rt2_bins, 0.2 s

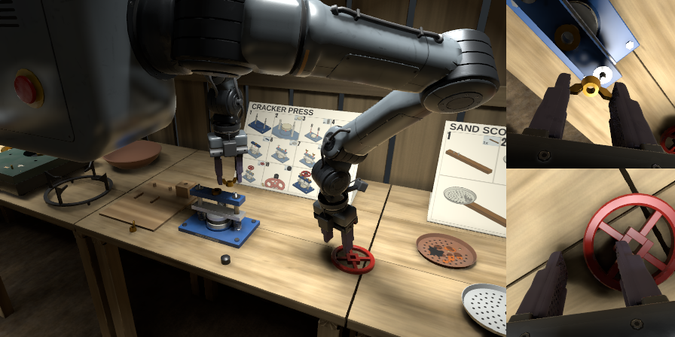R 405 -346 38, 23 -10 -97, -40 -92 0, 50. L 375 -55 176, 0 0 -100, 61 -79 0, 41. Base. Camera -368 -486 595, 82 40 -42, 43 -90 -2

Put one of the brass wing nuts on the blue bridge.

0 128 128 128 128 128 128 120 132 120 122 128 128 104 251 128 128 128
